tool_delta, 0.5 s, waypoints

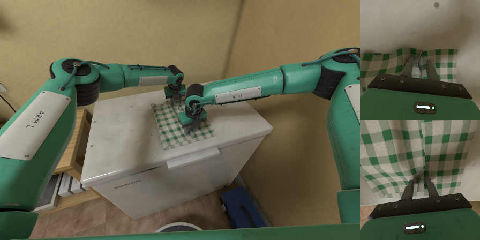R 49 494 419, -3 100 9, 91 -1 41, 34. L -22 497 641, 3 96 29, 99 -6 12, 34. Base. Camera 1368, 0 71 70, 100 0 0

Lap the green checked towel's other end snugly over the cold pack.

R503516478500501502500 L512516482500503502500 B500500500
